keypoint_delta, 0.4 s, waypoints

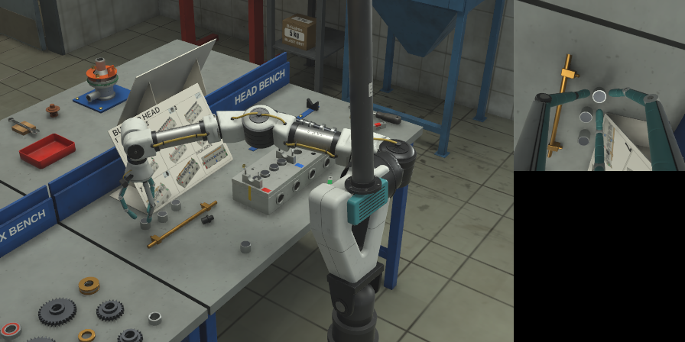R -370 1339 1820, 0 100 0, -59 0 81, 43, tips 0 -28 199, 24 14 200, -24 14 200. Base. Camera 1388, -1 54 84, 100 2 0

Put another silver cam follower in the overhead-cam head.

R499519501504501495499501503t500500500i500500500m500500500 B500500500
